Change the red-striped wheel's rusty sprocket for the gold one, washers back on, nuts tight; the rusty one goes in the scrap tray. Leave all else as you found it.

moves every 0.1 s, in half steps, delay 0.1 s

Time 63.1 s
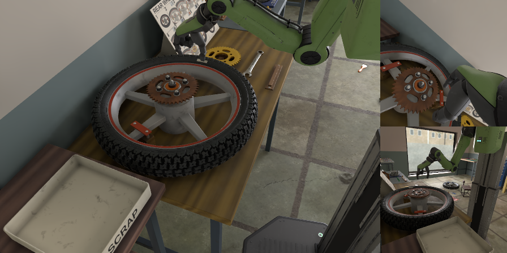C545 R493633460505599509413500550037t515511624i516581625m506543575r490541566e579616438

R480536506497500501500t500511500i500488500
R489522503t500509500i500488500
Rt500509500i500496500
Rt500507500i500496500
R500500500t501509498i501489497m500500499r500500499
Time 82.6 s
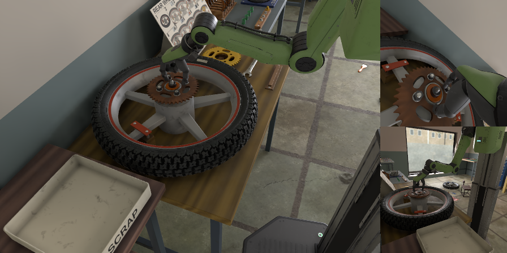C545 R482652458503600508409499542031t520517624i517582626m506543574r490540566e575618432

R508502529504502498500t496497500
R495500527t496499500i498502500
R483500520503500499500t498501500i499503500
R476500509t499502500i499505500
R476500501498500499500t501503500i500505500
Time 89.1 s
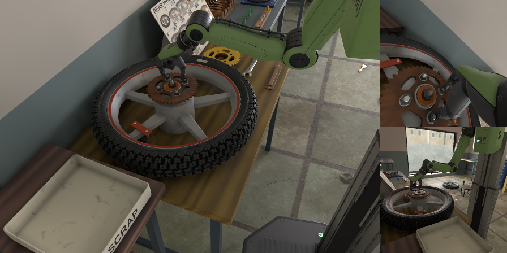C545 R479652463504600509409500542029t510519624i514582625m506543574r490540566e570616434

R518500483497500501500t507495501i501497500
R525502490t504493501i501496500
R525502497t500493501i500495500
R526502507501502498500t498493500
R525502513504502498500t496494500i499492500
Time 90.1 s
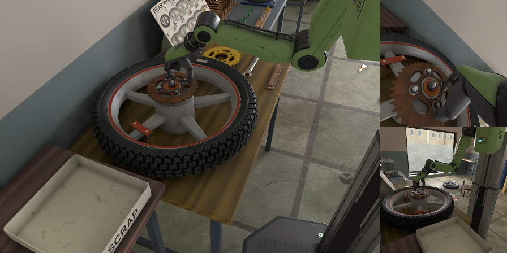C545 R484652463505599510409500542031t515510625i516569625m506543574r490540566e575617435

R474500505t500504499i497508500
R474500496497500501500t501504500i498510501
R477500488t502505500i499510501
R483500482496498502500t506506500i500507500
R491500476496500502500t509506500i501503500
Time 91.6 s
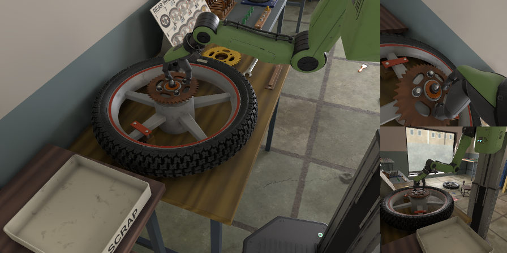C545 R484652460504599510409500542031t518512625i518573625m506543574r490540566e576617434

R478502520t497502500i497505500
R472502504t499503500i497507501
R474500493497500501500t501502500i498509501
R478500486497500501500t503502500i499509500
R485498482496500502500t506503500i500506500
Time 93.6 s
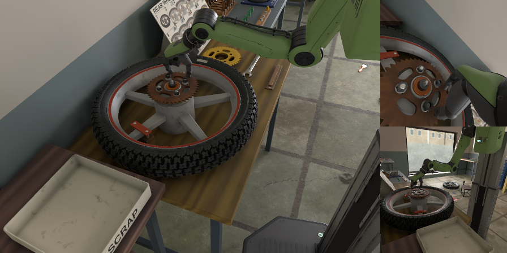C545 R484652467506599513409500542031t515515624i515578625m506543574r490540566e575616438

R496502491497500501500
R490502482496500502500
R482502484496500502500
R478500494497500501500
R479500492497500501500
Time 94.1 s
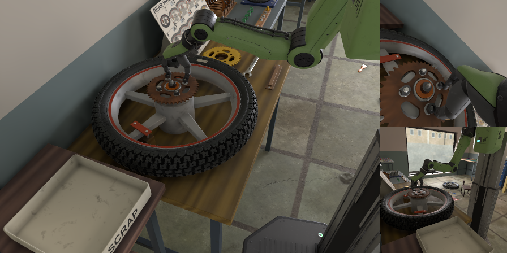C545 R482652465505599511409500542032t514515624i514579625m506543574r490540566e573616436

R482500487496500502500t502501500
R488500481496500502500t504501500
R498500477496500502500t506501500
R508500476t507498501i501498500
R517502480497502501500t507496501
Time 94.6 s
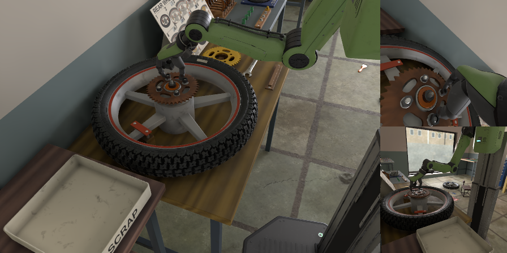C545 R478652461503600508409500542027t513520623i515580625m506543574r490540566e571617433

R525504487t505493501
R529504495501500498500t502492501i500496500
R527502505t499491501i500495500
R524502515504500498500t497494500
R517502522504502498500t496499500i498494500
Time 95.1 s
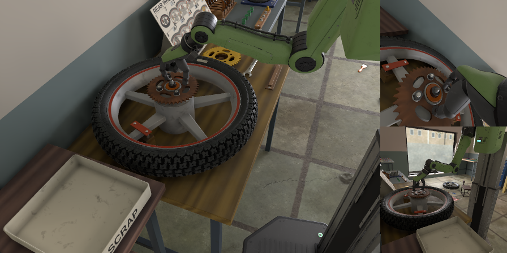C545 R483652459503600508409499541034t519513625i518580626m506543574r490540566e575618433

R508502529504502498500t496502500
R497502528504502498500t496504500i497503500
R485502524i497505500
R477502514t499504499i498507500
R474500505500500500500t500504499i498509500
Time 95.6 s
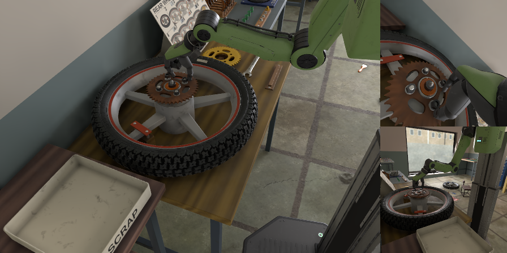C545 R484652464505599511409500542029t514513625i514571625m506543574r490540566e574616436

R474500496497500501500i499510501
R479498489t503505500i500506500
R487498483496500502500t506505500i501503500
R496500479496500502500t509503501i502499500
R508502479t509499501i502497500
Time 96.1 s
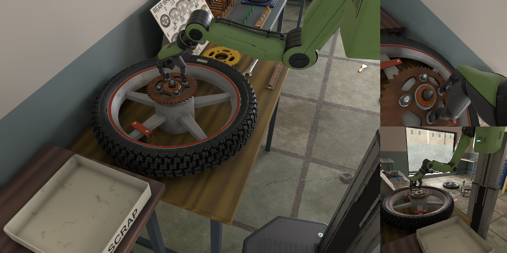C545 R479652463504600509409500542029t510519623i514582625m506543574r490540566e570616434

R518502483497502501500t507495501i501496500
R525502490t504493501
R527502498t500492501
R524502508501500498500i499497500
R519502514504500498500t497496500
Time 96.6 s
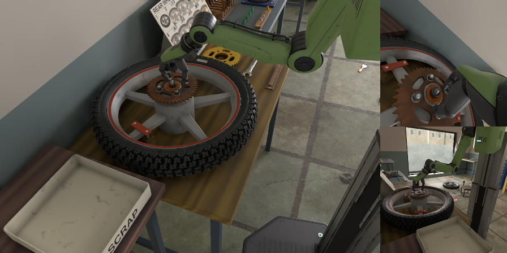C545 R482652459503600507409500542030t520517624i516580625m506543574r490540566e574617432

R512502522504500498500t496497500
R503502525504502498500t496499500i498503500
R492502524t496500500i498504500
R483502520503500499500t498502500i498506500
R477500511t499503500i499508501
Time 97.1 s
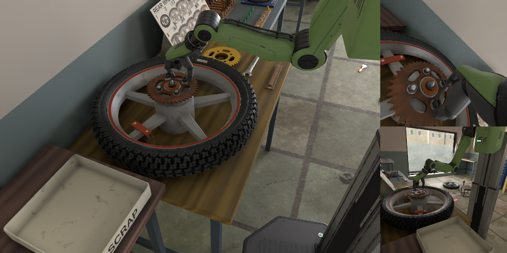C545 R485652463505599510409500542031t516512625i515573625m506543574r490540566e576617435

R474500505500500500500i500507500
R475500494497500501500t502504499i501504500
R481498488497500501500t504505500i501500500
R489498484496500502500t507505500i501498500
R496500479496502502500t510503500i501497500
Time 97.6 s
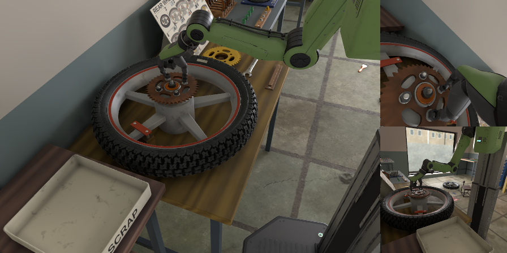C545 R479652464504599510409500542031t509517624i514581625m506543574r490540566e570616434

R508502479t510498501
R518502483497502501500t508495501
R522500490t503494501
R525500497501500498500t499496500i499497500
R524500508t496498500i499496500
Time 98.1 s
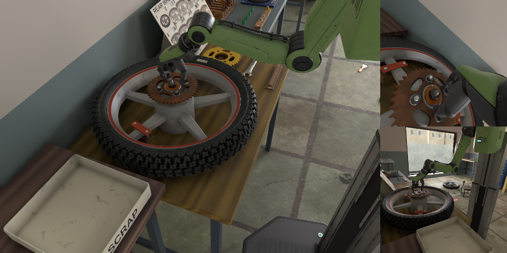C545 R481652459503600507409500542031t520517624i516581626m506543574r490540566e573617432

R519502514504502498500t495499500
R512500522504502498500i498500500
R503500525504500498500t496501500i498503500
R491502523503500499500
R481502519503500499500t498502500i499506500
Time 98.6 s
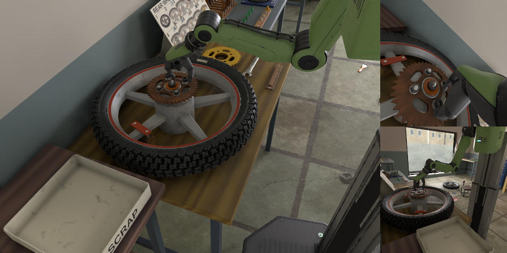C545 R485652462505599510409500542030t515514625i515574625m506543574r490540566e576617434

R477500511t500501500
R475500503500500500500t501501500i500507500
R475500494497500501500t503501500i501504500
R481498488496500502500
R492498483496500502500t505500500i501499500
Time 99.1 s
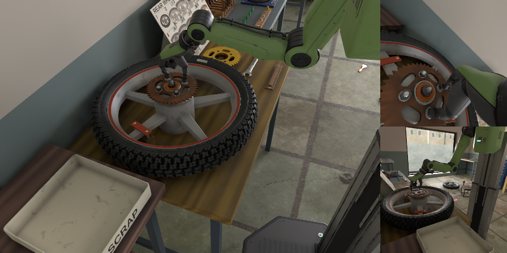C545 R480652464505599510409500542031t511516624i514581625m506543574r490540566e570616435

R501500479496500502500t505497500i500498500
R510502480t504495500i500497500
R518502483497500501500t503494500
R525502487t500492501
R528502493t498493501i500497500
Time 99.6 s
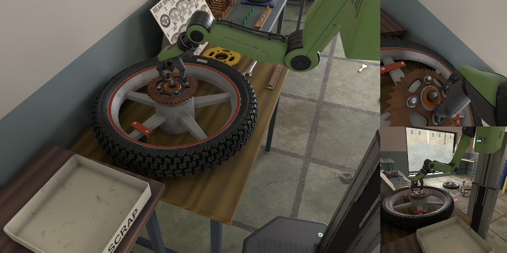C545 R479652460503600507409500542029t519519624i515581625m506543574r490540566e572617433

R528502503501500498500t497495500
R527502514504502498500t497500500
R519500523506502499500t498502500
R508500529507500497500t499503500
R493498534507500497500
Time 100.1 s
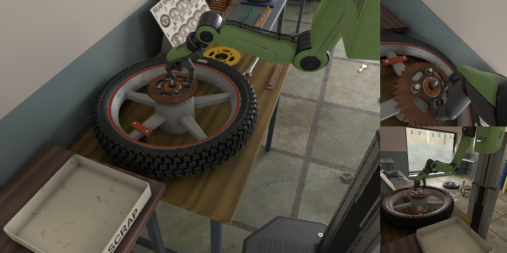C545 R486652461504599510409500542033t516512624i515577625m506543574r490540566e578618434

R484498533507500497500i500501500
R487498520504500498500
R495498509
hold
hold
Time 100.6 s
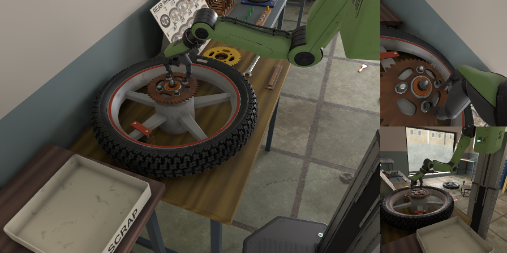C545 R484652467506599513409500542032t515514624i515578625m506543574r490540566e575616437

R511500486497500501500
R520500472496500502500
R515500465493500503500
R506498464493500503500t500504500i500496500
R501498475t500512500i500488500
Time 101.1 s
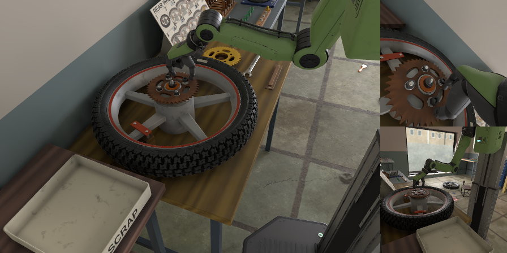C545 R487652463505599511409500542032t515514624i515578625m506543574r490540566e578617435

R503500488500498500500t500512500
R503502495501496498500t500503500i501497500
R505502496501496498500t500507498i501494498m500500498r500500498
R507500497t501513497i502488497m500500497r500500497
R508500495503496499500t501514497i501486497m500500497r500500497
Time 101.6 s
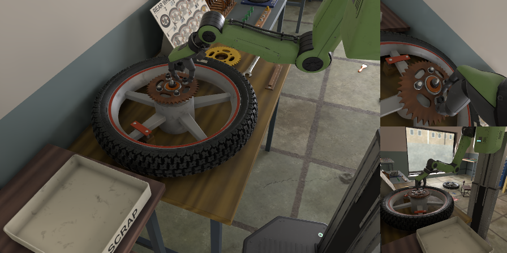C545 R488652459505599510408500540017t515524624i516568625m506543574r490540565e579618433

R505500496m500500497r500500497
R502500497502496501500t500509498i500493498m500500497r500500497
Rm500500497
R503500499t500509498i501491498m500500497r500500497
Rt501510497m500500497
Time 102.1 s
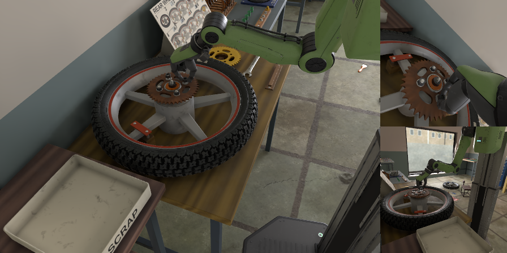C545 R489652458504599512407500538005t515532623i516559624m507543568r490541561e581618433

Rt501511497i502490497m500500497r500501497
Ri502488496m500500497
R501500498504494498500m500501498r500501498
R499500497509484496500
R500500496513478494500
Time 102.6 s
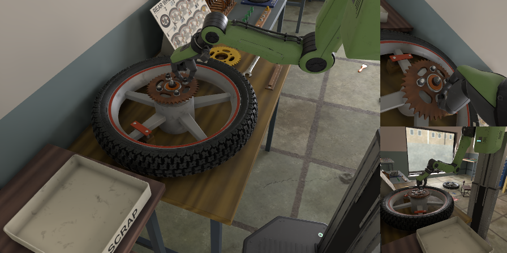C545 R489652458505599513407500536004t515533623i516560624m507544564r490542557e581618433

R500500496515476495500m500501499r500502499
R500500496517474496500
R502500497518474497500
R502500497515478498500
R502498497510486499500
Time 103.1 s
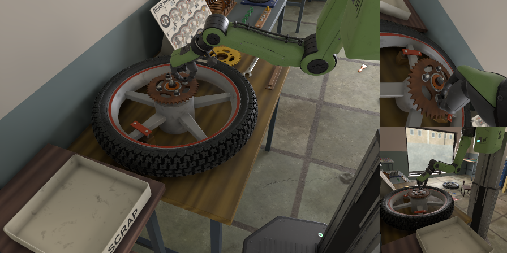C545 R489652458504596529401500512005t515533623i516560624m507545563r490544555e582619431

R501494498503496499500
R502492501496508500500
R501488503490516501500
R501488503486522503500
R499490502486520503500
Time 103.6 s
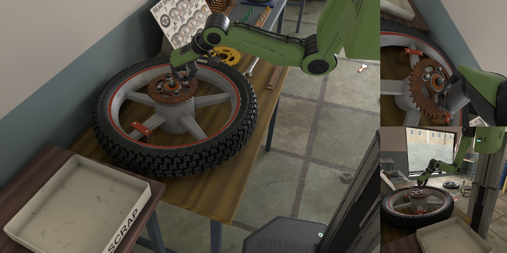C545 R489650458504596528401500514005t515533623i516560624m507545563r490544555e582619431

R499494502
hold
R500500500500500500500
hold
R500494500500502500500
R500484500497506501500
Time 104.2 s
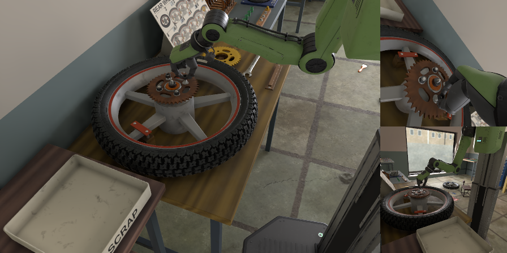C545 R489649458505597522403500523005t515533623i516559624m507545563r490544555e581619432

R503476502496510502500
R510474506493514503500
R522478514495520504500
R539482524495522504500
R557492533498524503500
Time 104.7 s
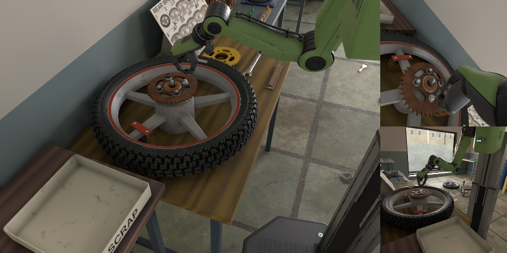C545 R493643460505598517406498535005t515533623i516559624m507545563r490544555e584618436

R570500539498528503500
R581510543500528504500t500510497i502487495
R585518548501528503500
R589526550501528503500
R592530550501528503500
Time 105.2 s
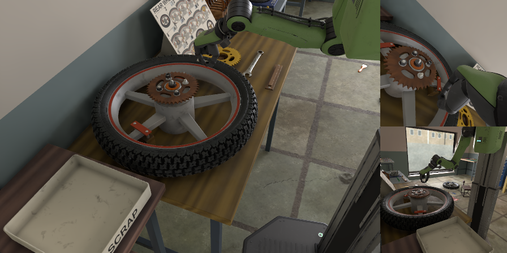C545 R511645470505599515417496555005t515532623i516559624m507545563r490544555e601613447

R590534548498524503500
R588538547498520503500
R588542547498516503500
R588542547496512502500
R587544546494506501500
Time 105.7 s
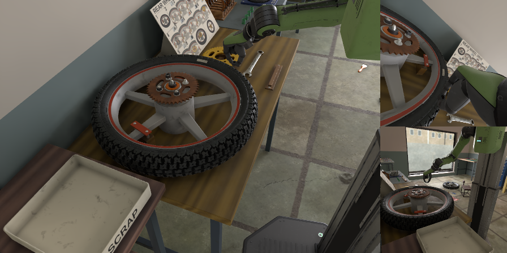C545 R535654482505599513430495571005t514532623i516559624m507545563r490544555e623595462

R587546546493498500500
R585550545488488500500
R585552545483478501500
R580552545483474501500
R575550542485478502500
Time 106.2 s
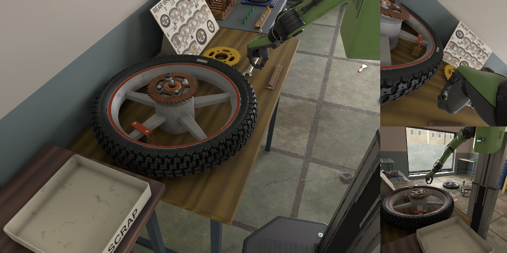C545 R558667494504600504426501567005t514532623i516559624m507545563r490544555e632572476

R566546534491486504500
R557544526494492506500
R539538517499496506500
R518532509501498506500
R503524502501500506500
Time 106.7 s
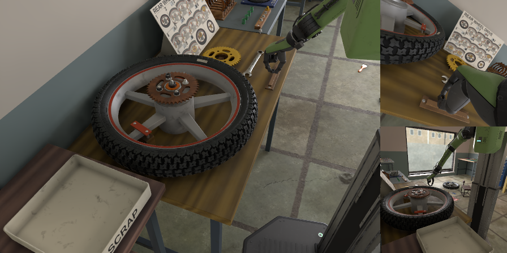C545 R574679503500600496418502557005t514532623i516559624m507545563r490544555e635573473

hold
hold
hold
hold
R495508490505500496500
R489518484509500494500
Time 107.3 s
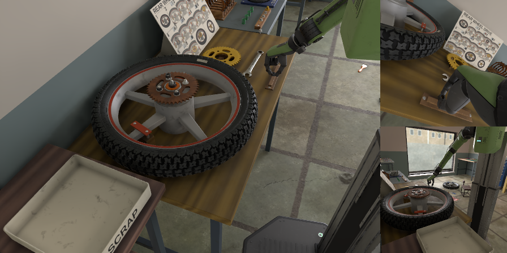C545 R575682503498600497418500557005t514532623i516559624m507545563r490544555e636577470

R490524486511500493500
R495524492510500492500
R499522497508500495500
R498518499504500498500
R500512500504500498500
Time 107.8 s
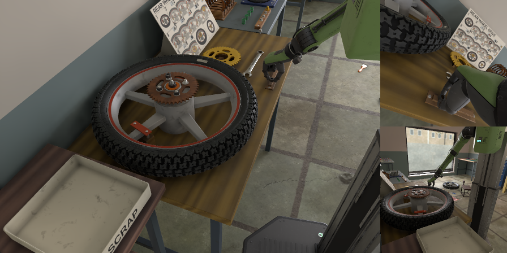C545 R573689501504600505418500557005t514532623i516559624m507545563r490544555e635586463

R500506500t501508498i501491497
R500502500t500503499i500497499
Rt500499500i500501500
Rt500498500i500502500
Rt500498500i500503500
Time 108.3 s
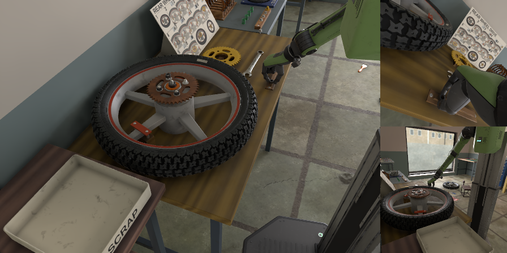C545 R573690501505600506418500557007t514531624i516560624m507545563r490544555e635587463

Rt500498500
Ri500501500
Rt501498500i500503500m500498503r500498504
Ri500504501m500499503r500499505
Ri499504501m500499507r500499505
Rt500499501m500500506r500499506
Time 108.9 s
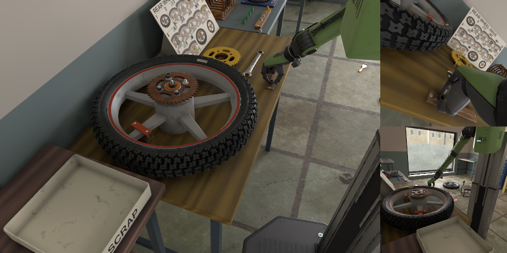C545 R573690501505600506418500557012t515528624i516564624m507544565r490542559e635587463

Rm500500503
Rm499500502r500498504
Rm499500502
hold
R500498500t500502500m500500503r500500501
R500488500495502504500t500501500i500499500
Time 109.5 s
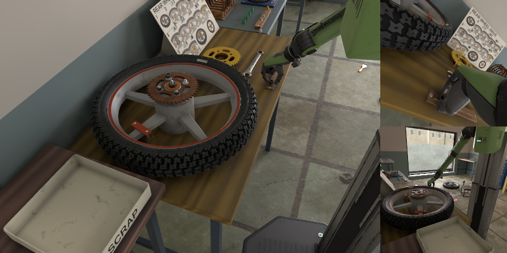C545 R573690501505600506418500557014t515526625i515567625m506543571r490540565e635587463

R502476501491506506500m500500502
R497462501489506507500
R488450500486508508500
R473440495484508507500
R459436491484506507500
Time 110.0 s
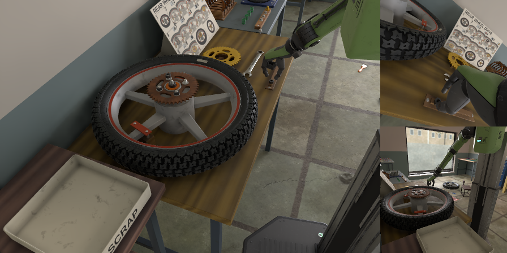C545 R572682501500600498420501561012t515528625i515567625m506543574r490540566e636578469

R440436487490502505500
R427436481
R417436475505498503500
R414438472514494504500
R411442469523490505500
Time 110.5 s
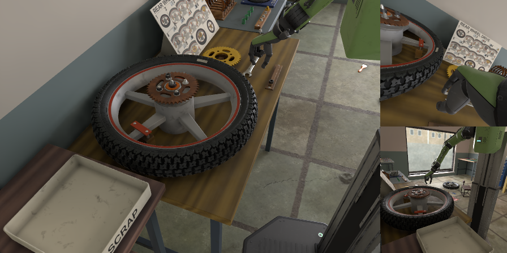C545 R556666496495600492422501562012t515528625i515566625m506543574r490540566e628564482

R411448466530488504500
R409454465533486504500
R405456463532482501500
R403462463533480497500
R400466464530480493500
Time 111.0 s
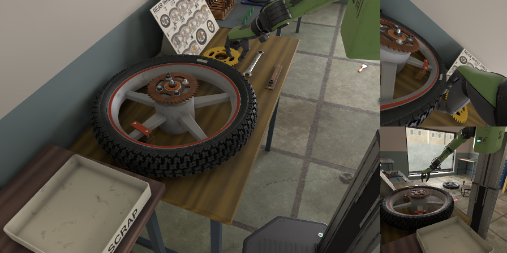C545 R532652489492598517415484550012t515528625i515566625m506543574r490540566e626581474

R395468464524480491500
R397472465518482490500
R401476467512484488500
R402480468507486488500
R408486469502488489500
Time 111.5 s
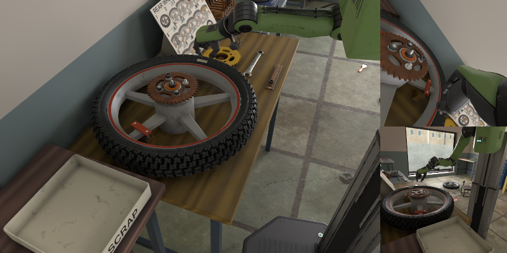C545 R505644480496594535407484533012t515528625i515566625m506543574r490540566e603609453

R413492470497488489500
R421496472495490490500
R430502473495492490500
R442510476494492491500
R455516477493494493500
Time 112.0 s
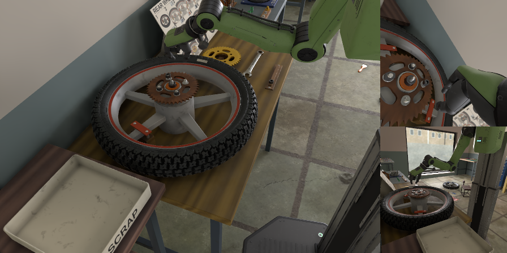C545 R483642473502595532403494523012t515528625i515566625m506543574r490540566e576615441

R470518479494496494500
R483516482495498497500
R493510489
R498504496498500499500
hold
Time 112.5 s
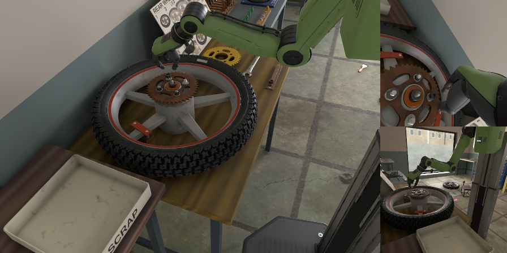C545 R475646468505596528402500520012t515528625i515566625m506543574r490540566e567615436

R500500500
R501502498
R500508493499500502500
R497516486496500502500
R497520486
